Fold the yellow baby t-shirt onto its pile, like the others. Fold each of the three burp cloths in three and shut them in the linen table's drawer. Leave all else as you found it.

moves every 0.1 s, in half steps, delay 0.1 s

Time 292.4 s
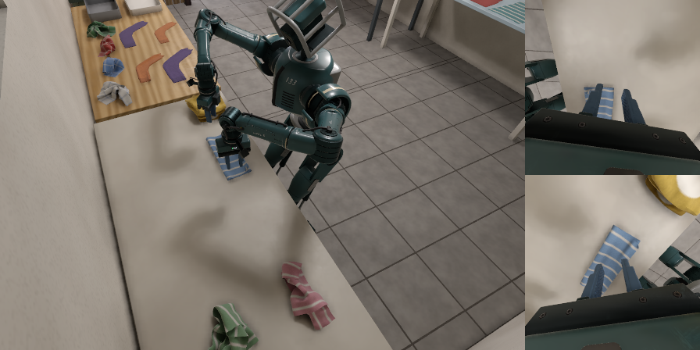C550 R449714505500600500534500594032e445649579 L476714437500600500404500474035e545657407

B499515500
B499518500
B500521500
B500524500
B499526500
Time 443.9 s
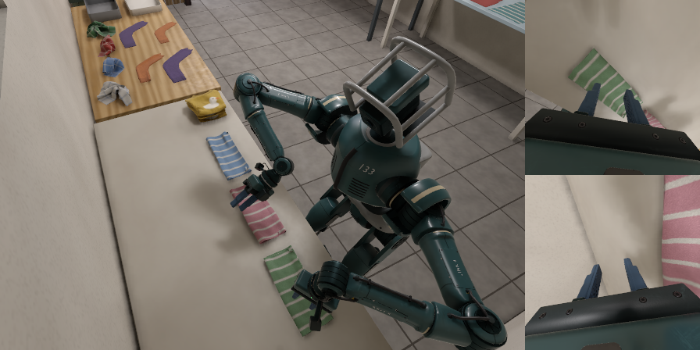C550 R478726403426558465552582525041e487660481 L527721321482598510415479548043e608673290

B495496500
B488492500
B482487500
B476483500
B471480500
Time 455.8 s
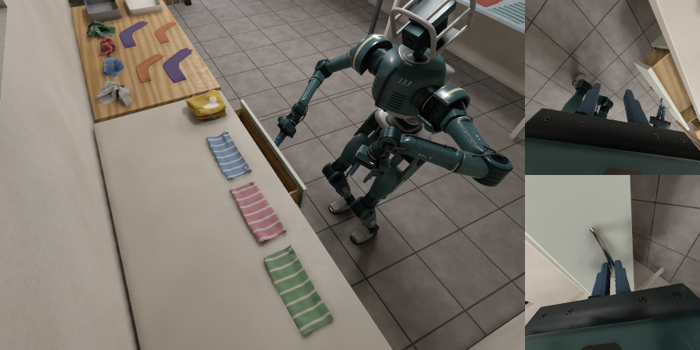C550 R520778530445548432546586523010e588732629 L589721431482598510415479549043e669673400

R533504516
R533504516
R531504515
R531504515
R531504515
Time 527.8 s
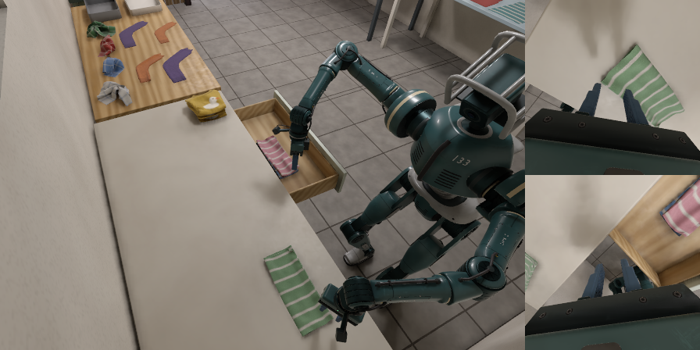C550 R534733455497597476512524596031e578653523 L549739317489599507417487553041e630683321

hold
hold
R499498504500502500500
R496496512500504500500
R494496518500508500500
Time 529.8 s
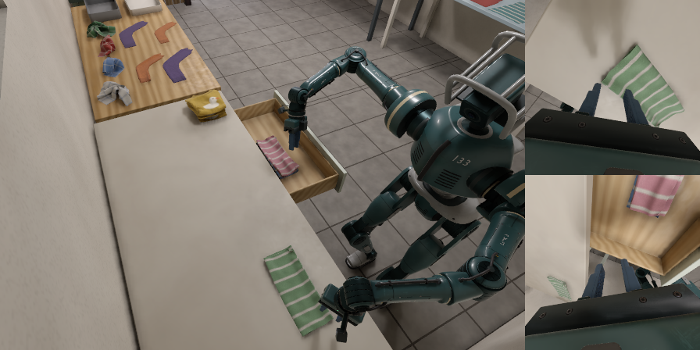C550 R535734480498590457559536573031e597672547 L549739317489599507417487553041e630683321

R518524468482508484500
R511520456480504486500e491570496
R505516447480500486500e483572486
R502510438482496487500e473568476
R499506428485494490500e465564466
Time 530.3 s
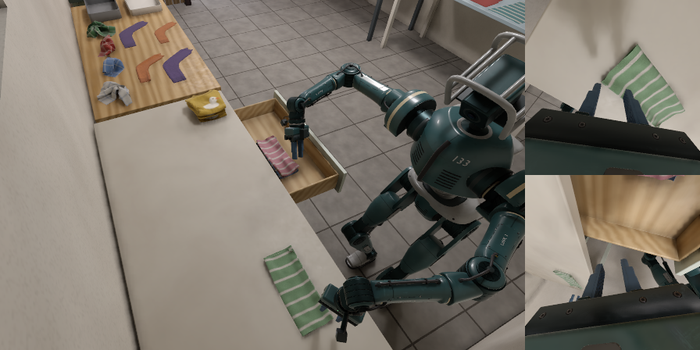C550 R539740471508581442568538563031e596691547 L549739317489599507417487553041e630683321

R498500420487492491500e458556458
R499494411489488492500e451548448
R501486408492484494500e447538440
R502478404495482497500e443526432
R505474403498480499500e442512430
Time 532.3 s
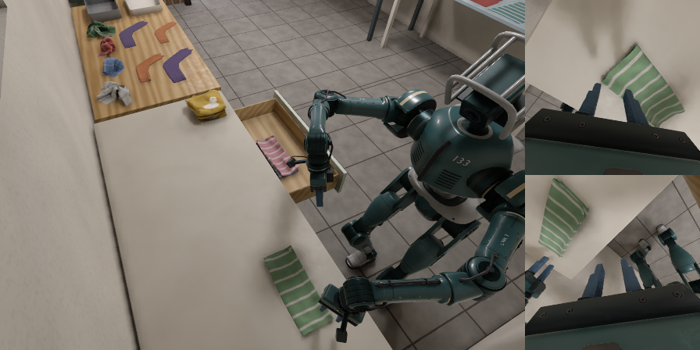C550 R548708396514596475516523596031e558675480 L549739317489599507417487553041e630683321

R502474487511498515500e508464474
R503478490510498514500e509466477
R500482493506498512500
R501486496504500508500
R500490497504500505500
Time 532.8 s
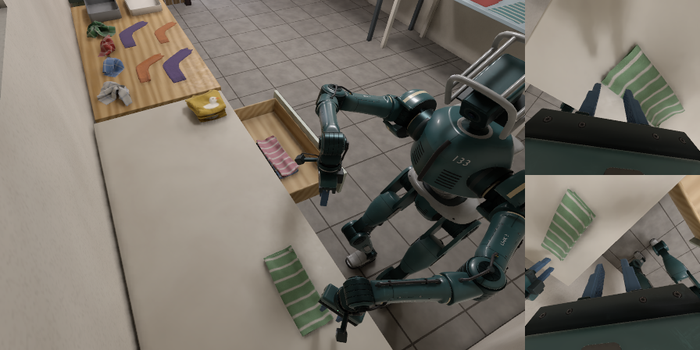C550 R548701392501599484511515598031e560665473 L549739317489599507417487553041e630683321

R500494497502500504500
hold
hold
R492508494 L500502500
R484516488 L500504500
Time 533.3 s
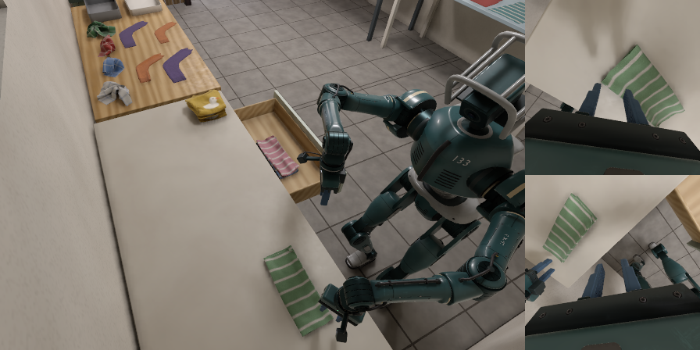C550 R548700392498599486511514598031e560663472 L549739317489599507417487553041e630683321

R479522485 L500506500
R476524483500500500503 L500506500
R474528482 L500506500
R473532479 L500508500
R471534479 L500508500
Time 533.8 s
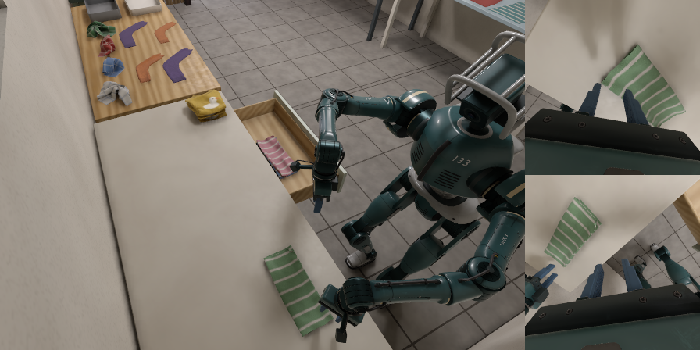C550 R543706388499599486511514598034e560666467 L549740317489599507417487553041e630683321

R471536479500500500503 L500508500
R472538480 L500508500
R473542479 L500508500
R472542480 L500508500
R473544483499500502504 L500508500
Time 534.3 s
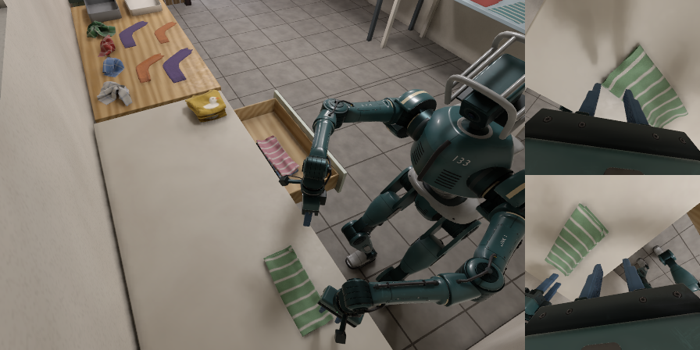C550 R535716382499599486511514598037e561672460 L549742317489599507417487553041e630684321

R476544483 L500508500
R477546484500500500500 L500508500
R477546484 L500508500
R478546487 L500508500
R481544489 L500508500502500501500
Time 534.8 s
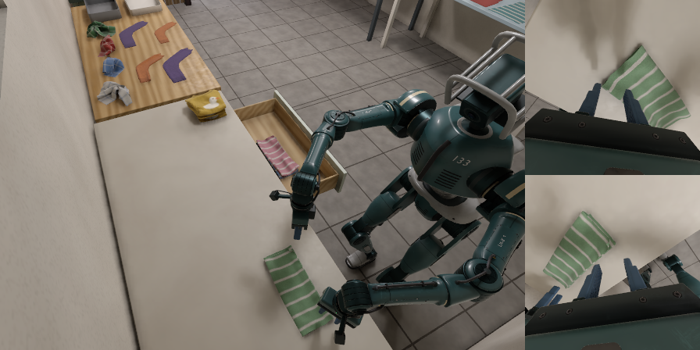C550 R528728378499599486511514598041e563678452 L549744317489599507417487553041e630686321

R485544490 L500508500
R487542491 L501508498
R487542491 L500506500
R487538494 L500506500
R492536494 L500506500
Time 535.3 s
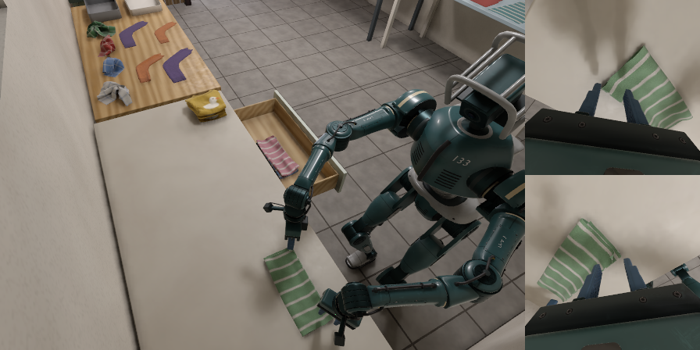C550 R524740375499599486511514598041e565684446 L549746317488599508417486553041e630687321

R492532497 L500506500
R494528498 L500504500
R497516498
hold
R500500500
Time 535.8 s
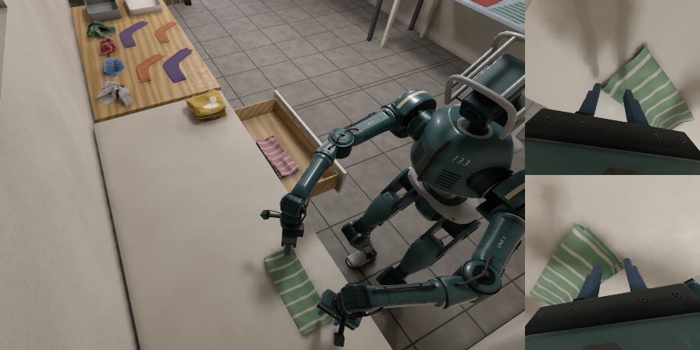C550 R522747374499599486511514598041e567688442 L549748317488599508417486553041e630687321

hold
L500502500
R498508503 L500508497
R497516505 L501516496
R495522507 L502520497
R497518505 L502518497
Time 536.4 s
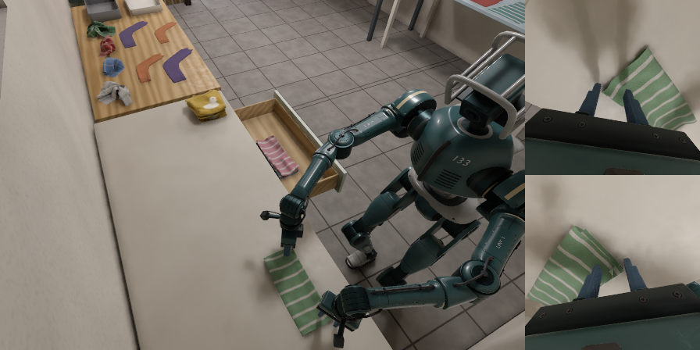C550 R521750375499599486511514598041e567689442 L549750317488599508417486553041e630688321

R498514503 L500512497
R499510502 L498508499
R500508500 L500508500
R500508500 L500508500
L500508500
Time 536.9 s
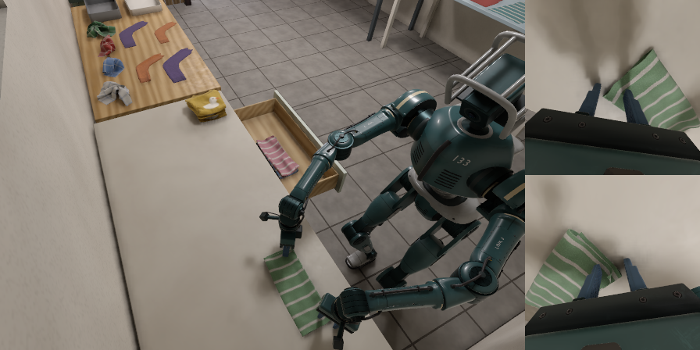C550 R521752375498599486511514598041e567691442 L549753316488599508417486553041e629690321

R500510500 L500508500
L500508500
R500508500500500500496 L500508500500500500495
R500508497 L497508500
R500508493498500499493 L495508504500500500490
R500508490 L492508504502500501500
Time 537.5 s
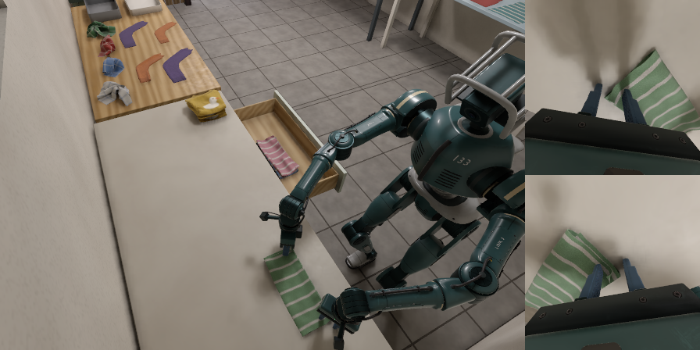C550 R521752376498599487511513598037e568691442 L550754316489599507416487553037e630691321

R500508490498500499493 L492508504502500501494
R498508489 L491508506
R498506489497498500494 L491506506502500501493
R499506487 L491506506
R499506492498500499494 L493506503502500501494
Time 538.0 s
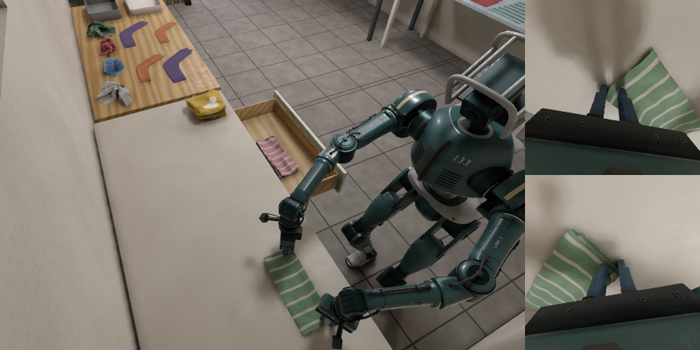C550 R521752374498599486511514598018e569691439 L548754317488599507416486553018e628691322

R499508492 L495508504
R499508494500500500496 L496508502500500500496
R499508494 L496508502
R499508494501500498495 L496508502
R500508493 L496508502501500498495
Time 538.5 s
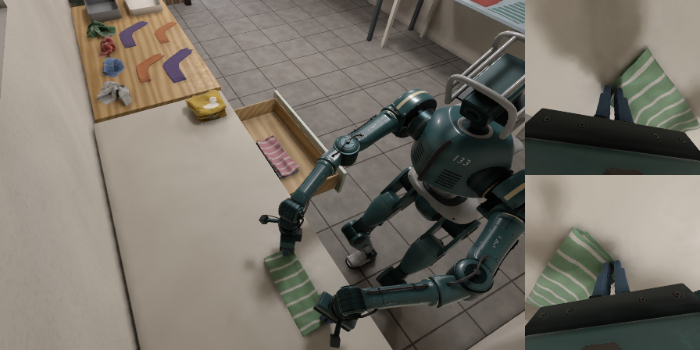C550 R521752372498599486511515598008e571691436 L547754317488599507416486553008e628691323

R501510496 L496508502
hold
hold
R501508498
hold
hold
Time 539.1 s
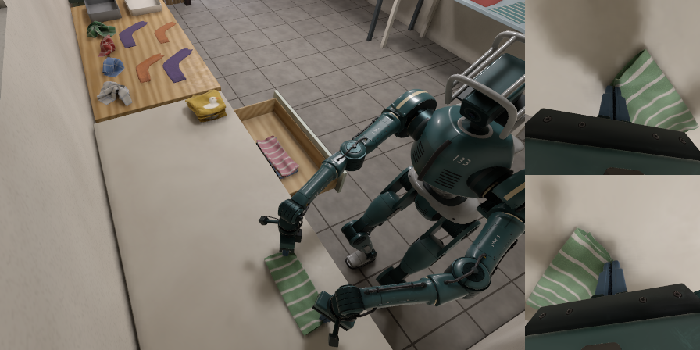C550 R520752372499599486511514598003e576691430 L546754318488599508416486553002e627691324

hold
L500508500
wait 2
R500502497500500500500e486500520 L500502500
R500496497497500500500e474498533 L498496499502500501500
R498490499496500499500e477494533 L498488499503500502500
R498482499494500501500 L498482499502500504500
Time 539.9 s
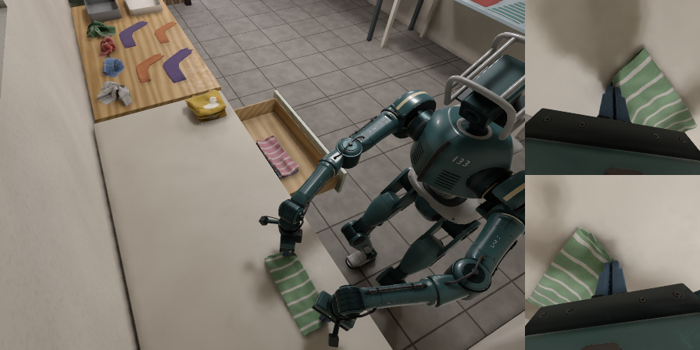C550 R520751371499599484511516598003e573691434 L546753318487599508416485553002e627691324

R498480499494500501500 L498480499502500504500
R497476500494500501500 L498476499504500505500
R498480499496500499500 L498480499
R498486499496500499500 L498486499502500504500
R500492497 L497492500
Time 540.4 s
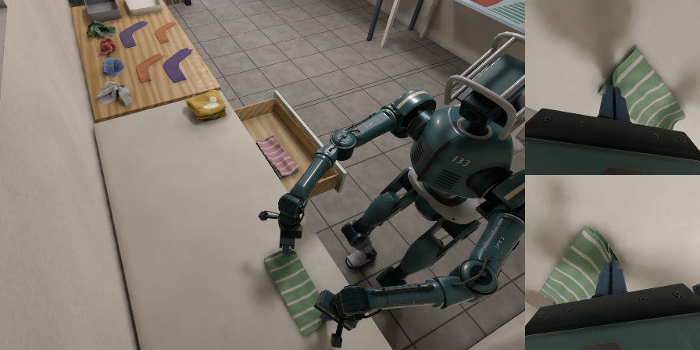C550 R520746371498598480511520597003e568689440 L546748318484598511417481552002e629689322

hold
R500500500 L500500500
hold
hold
hold
L506504502498500496500
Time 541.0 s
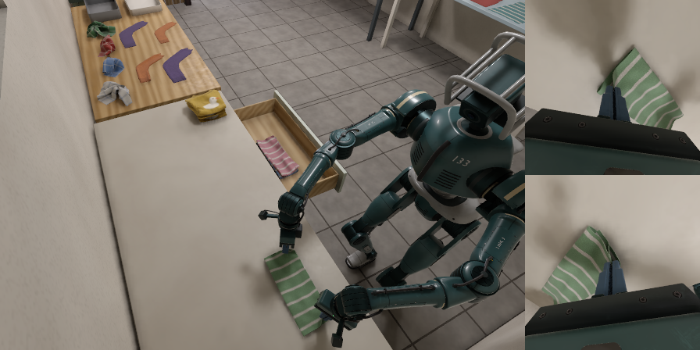C550 R520746371498598479511521597003e568688441 L545747318483598511417480552002e629689321

L510508503496500492500
L510510503496502492500
L510510503495500494518
L510506503
L509502501498500499539
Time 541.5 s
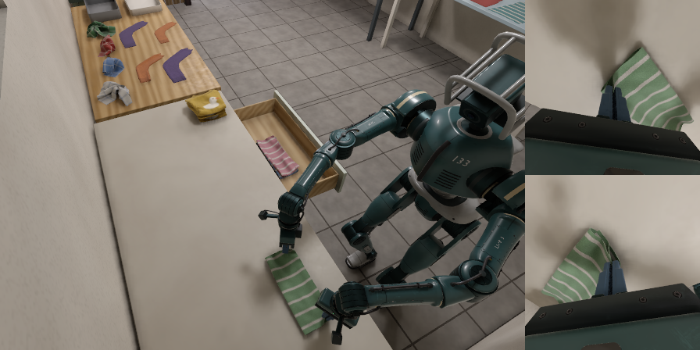C550 R520746371498598479511521597003e568688441 L548749318488599507417486553008e629689322

L506498502
L504498501
hold
hold
hold
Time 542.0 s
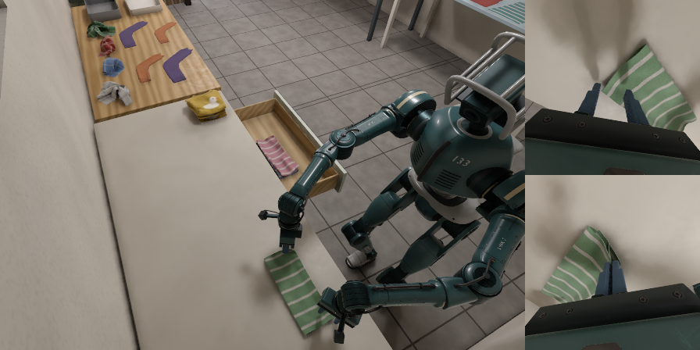C550 R520746371498598479511521597003e568688441 L549749319488599507417486553043e630689320

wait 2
L502504501
L503512500
L503516500
L501518498
L502516501
L502512501
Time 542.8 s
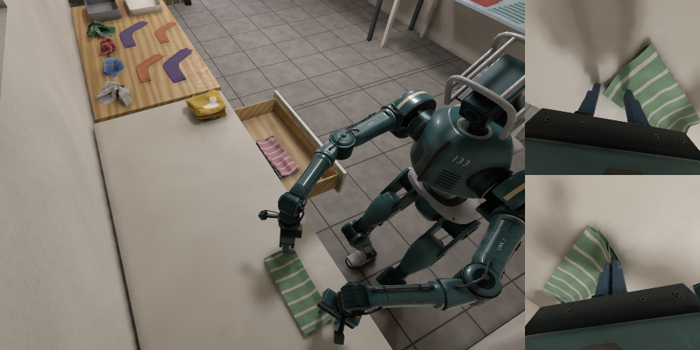C550 R520746371498598479511521597003e568688441 L550752318488599507417486553043e631690320

L500508500
L500508500
L500508500
L500510500
hold
hold
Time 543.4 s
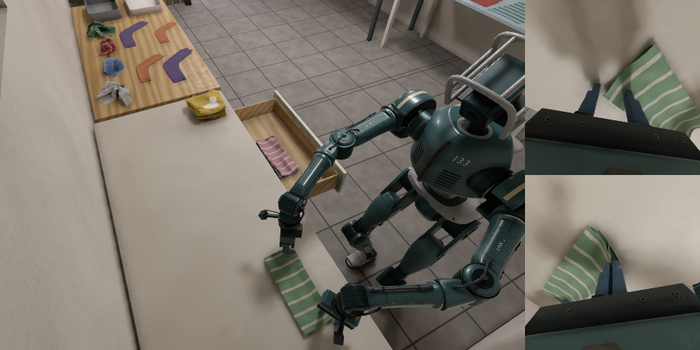C550 R520746371498598479511521597003e568688441 L550753319488599507417487553043e631691320

L498510499503500500494
L497508500
L493508503502500501492
L491508506
L490508507500502503493
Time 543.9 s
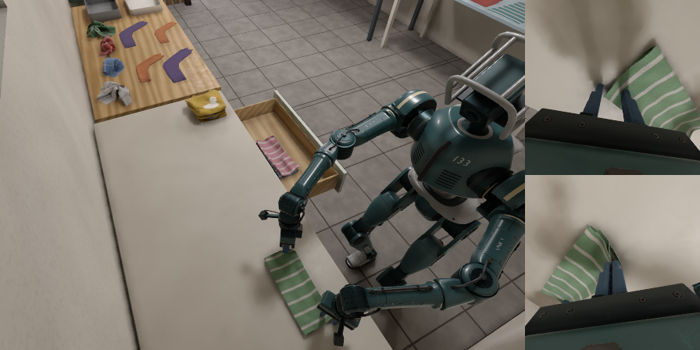C550 R520746371498598479511521597003e568688441 L550754318490599507416487553033e630691321

L490506507
L491506506502502501495
L491506506
L493506507500500503493
L493508507
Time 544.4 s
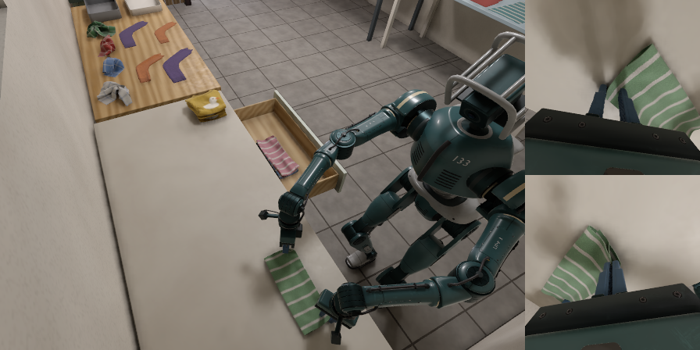C550 R520746371498598479511521597003e568688441 L549754319489599507416487553019e629691322

L495506504502500501495
L494508505
L495508504500500500496
L495508504
L497508500501500498500
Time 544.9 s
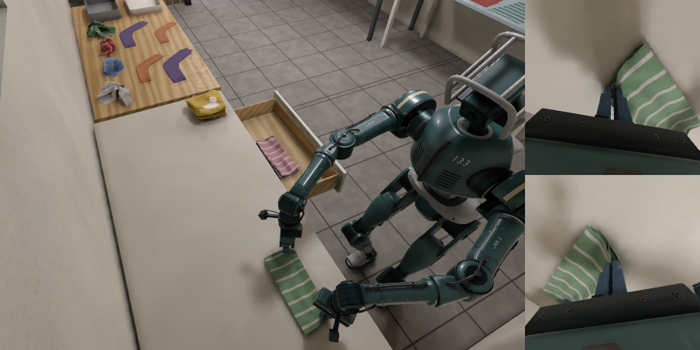C550 R520746371498598479511521597003e568688441 L547754320488599507417486553007e628692323

L496508502
hold
L499510502
L500510500500500500495
hold
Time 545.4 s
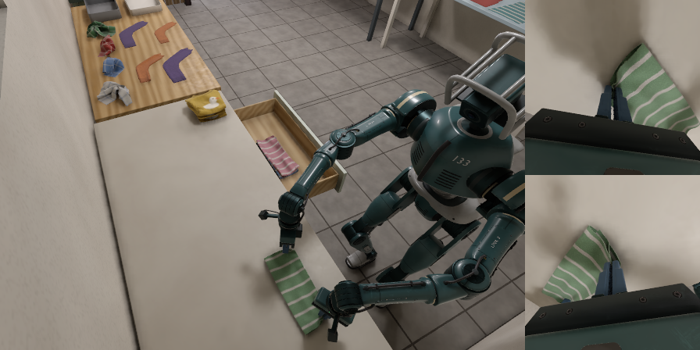C550 R520746371498598479511521597003e568688441 L546754321488599507417486553006e627692324

hold
hold
L503508500
hold
hold
hold
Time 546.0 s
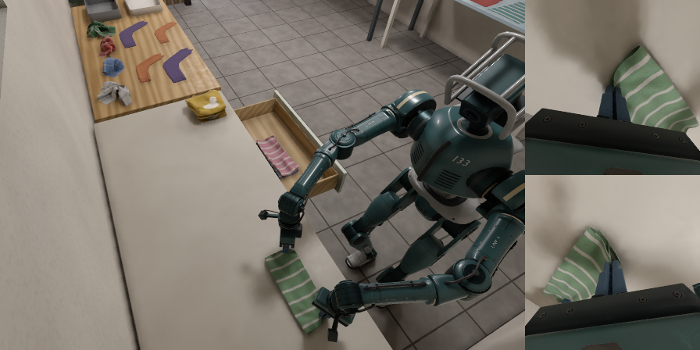C550 R520746371498598479511521597003e568688441 L546754321488599507417486553003e627692323

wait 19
R498500499 L500502500501500498500
R498498499499500502500 L500496500502500501500
R498494499 L498488499503500502500
R497492500497500500500 L500478497502500504500
R498490499 L497474498504500505500
R498488499497500500500 L497474498504500505500
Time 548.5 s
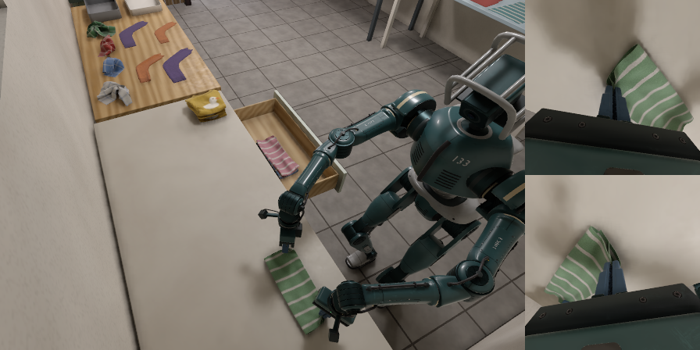C550 R520744371497598478511522597003e567688442 L546751321486599509417483553003e628691322

R500484500497500500500 L498472496504500505500
R500482500497500500500 L498470499504500505500
R498478499494500501500 L497468500505500506500
R498476499492500501500 L497466498506500509500
R497470500490500500500 L497464498506500509500
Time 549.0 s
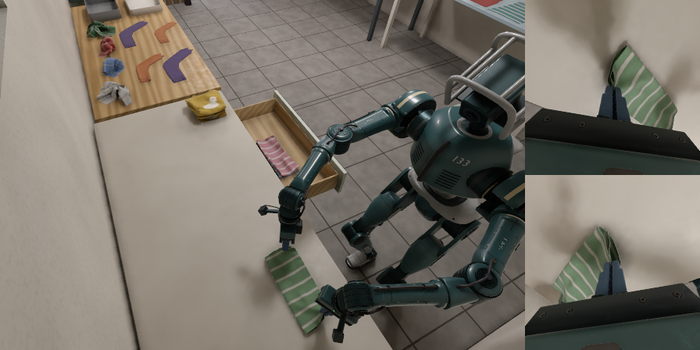C550 R519740371496597474510526596003e566686445 L545743320480597513418476552003e630689320

R500466500490500500500 L497464498506500509500
R500466500492500501500 L498466499506500509500e514486488
R500470500493500500500e491490520 L499468502504500508500e512484486
R502472504493500500500e491494523 L503470502505500506500
R507474507493500500500e488498531 L505474506504500505500
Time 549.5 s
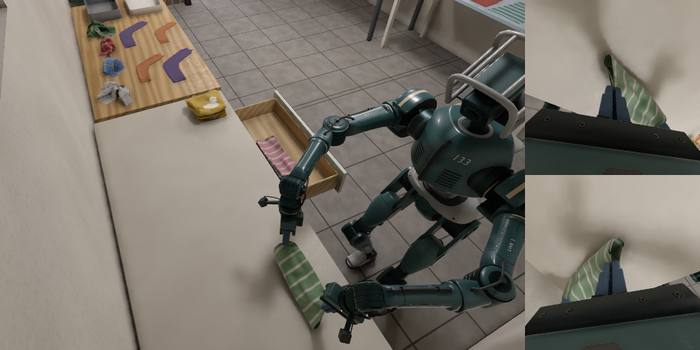C550 R519731371496594467510533594003e563682451 L545734320473595518421467551003e634685317

R507470510494500501500 L507472510504500505500
R511476513494500501500 L511474513504500505500
R512480511494500501500 L512478514504500505500
R512480514496500499500 L514480512502500504500
R512482514496500499500 L511482513502500504500
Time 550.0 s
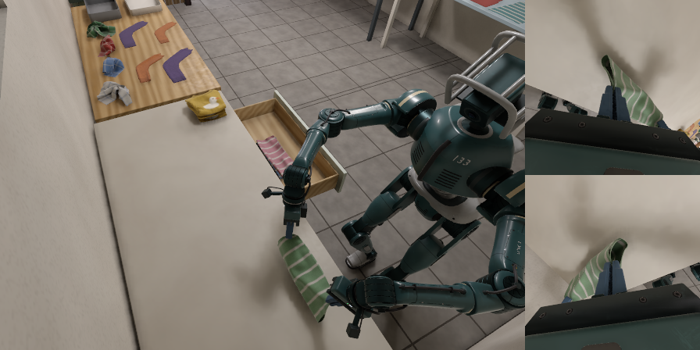C550 R522724374495592462510538592003e560681460 L547727323468592521422462550003e639683313

R510486510496500499500 L510486510
R507492505 L507494507502500501500
hold
L500500500
hold
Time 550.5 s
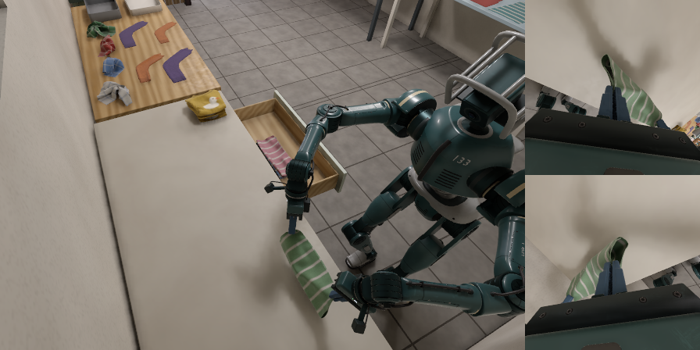C550 R524722375495591460510541591003e559680465 L549724325467592522423460549003e642683311

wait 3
B499498500
B497494500
B495490500
B494487500
R499500502 B493484500
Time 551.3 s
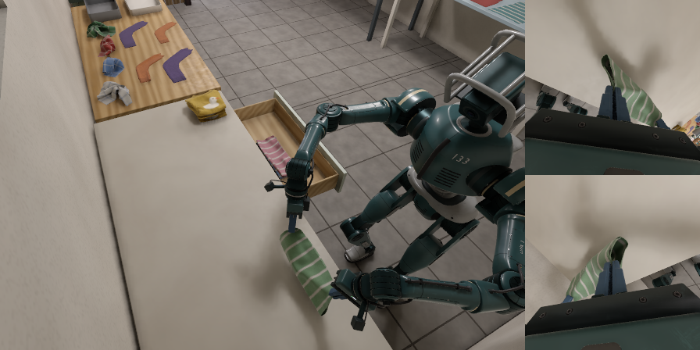C550 R524722378495591460510540591003e559680467 L549724327467592522423460549003e642683313

B491481500
B490478500
B489476500
B488473500
B486471500
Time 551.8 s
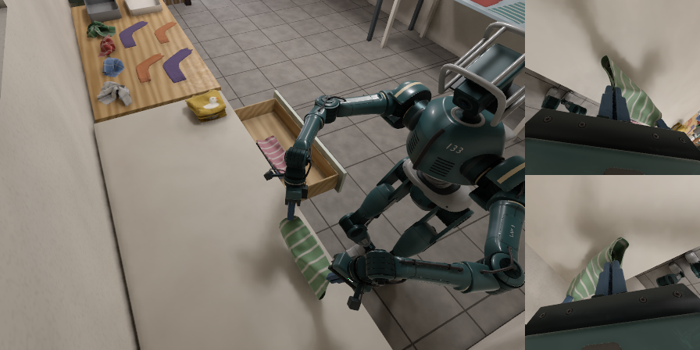C550 R524722390495591460510540591003e559680479 L549724339467592522423460550003e642683325

B485469500
B484467500
B484465500
B483463500
B483462500
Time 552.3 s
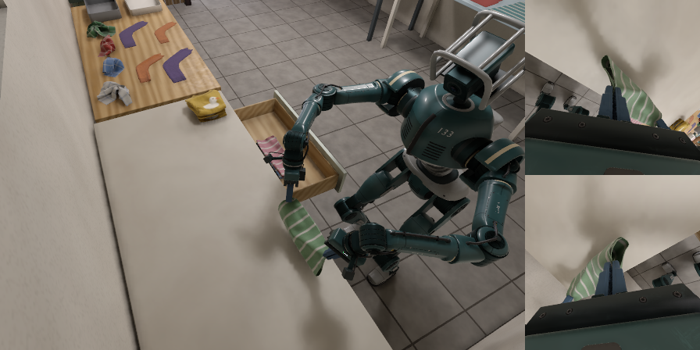C550 R524722409495591460510540591003e559680498 L549724358467592522423460549003e642683344

L500500500 B482461501
B482461501
B481461500
B481461500
B482461500
